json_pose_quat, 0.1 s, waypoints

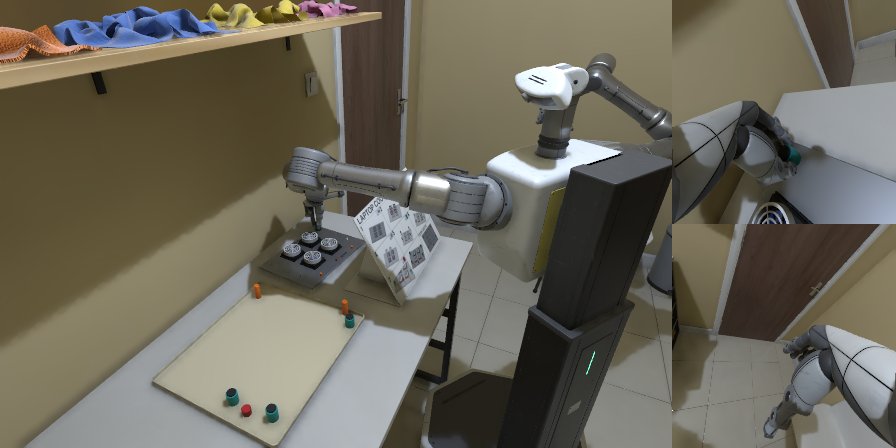R 427 -523 362, 0 0 -100, 100 0 0, 104, tips 9 -10 133, 25 112 135, 7 113 135, -11 113 131. L 743 317 40, 0 0 -100, -99 16 0, 23, tips 15 -30 134, 26 -69 136, 7 -69 136, -11 -46 60. Base. Camera -539 856 819, 78 -38 -49, -46 -89 -5
{"right": {"position": [0.427, -0.523, 0.362], "rotation": [0.001, -0.707, -0.707, 0.000], "gripper": 0.104, "thumb": [0.009, -0.010, 0.133], "index": [0.025, 0.112, 0.135], "middle": [0.007, 0.113, 0.135], "ring": [-0.011, 0.113, 0.131]}, "left": {"position": [0.743, 0.317, 0.040], "rotation": [0.000, -0.647, 0.763, 0.000], "gripper": 0.023, "thumb": [0.015, -0.030, 0.134], "index": [0.026, -0.069, 0.136], "middle": [0.007, -0.069, 0.136], "ring": [-0.011, -0.046, 0.060]}, "base": [0.000, 0.000, 0.000]}

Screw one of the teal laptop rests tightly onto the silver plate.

{"right": {"position": [0.427, -0.522, 0.362]}, "left": {"rotation": [-0.002, -0.785, 0.620, 0.003], "gripper": 0.033, "thumb": [0.014, -0.025, 0.134], "index": [0.026, -0.076, 0.136], "middle": [0.007, -0.076, 0.136], "ring": [-0.011, -0.045, 0.063]}}
